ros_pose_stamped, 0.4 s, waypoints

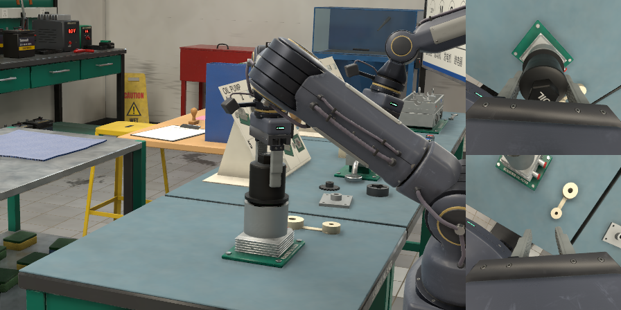R 357 -176 198, 24 23 -94, 69 -73 0, 41. L 483 21 158, 0 0 -100, 72 -69 0, 72. Camera -162 1373 514, 46 -86 -21, -88 -48 3
right_pose: {position: {x: 0.3566, y: -0.1759, z: 0.1979}, orientation: {x: -0.917, y: -0.363, z: -0.154, w: 0.063}}
right_gripper: {position: 0.0414}
left_pose: {position: {x: 0.4832, y: 0.0206, z: 0.1577}, orientation: {x: 0.920, y: 0.391, z: 0.000, w: 0.002}}
left_gripper: {position: 0.0717}

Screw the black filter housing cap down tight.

right_pose: {position: {x: 0.3567, y: -0.1754, z: 0.1982}, orientation: {x: -0.917, y: -0.363, z: -0.154, w: 0.062}}
left_pose: {position: {x: 0.4834, y: 0.0217, z: 0.1568}, orientation: {x: 0.999, y: -0.037, z: -0.001, w: 0.002}}
left_gripper: {position: 0.0658}
